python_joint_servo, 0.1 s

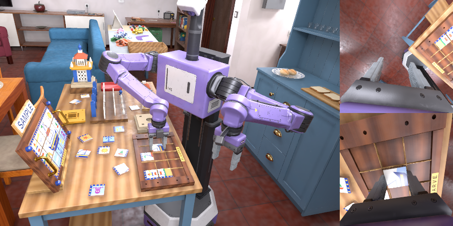R joints 102 7 66 115 -67 -76 69, 307 49 30, 0 0 -100, -84 54 0, 55. L joints 122 104 74 128 -35 -136 -105, 339 420 192, 0 0 -100, -4 -100 0, 67. Torso joints 716. Base. Camera 979 725 733, -65 -59 -48, -70 71 6
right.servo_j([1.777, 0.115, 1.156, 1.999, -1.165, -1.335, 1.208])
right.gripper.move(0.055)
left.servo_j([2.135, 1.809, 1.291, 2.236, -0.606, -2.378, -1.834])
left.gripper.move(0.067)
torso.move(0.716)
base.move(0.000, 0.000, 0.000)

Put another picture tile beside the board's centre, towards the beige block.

right.servo_j([1.776, 0.115, 1.156, 1.998, -1.164, -1.335, 1.207])
right.gripper.move(0.067)
